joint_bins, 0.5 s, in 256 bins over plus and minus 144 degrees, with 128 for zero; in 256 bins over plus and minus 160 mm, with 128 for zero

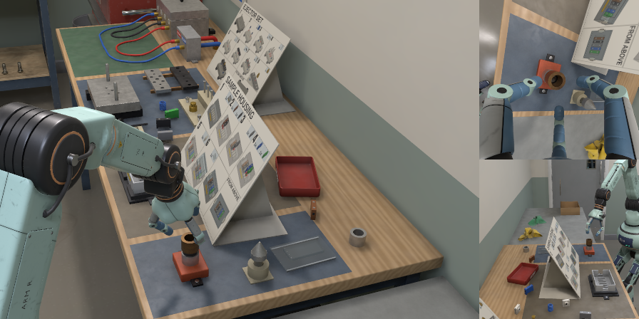R joints -12 12 106 -5 26 64, 535 108 984, 44 8 -90, 61 -76 23, 62, tips 0 -39 147, 34 20 147, -34 20 146. Torso joints 215. Base. Camera -272 -553 1784, 71 47 -52, 57 -82 3

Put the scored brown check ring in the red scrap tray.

128 129 128 128 127 128 112 128 128 128 128 128 128 128 128 128 128 128 128 128
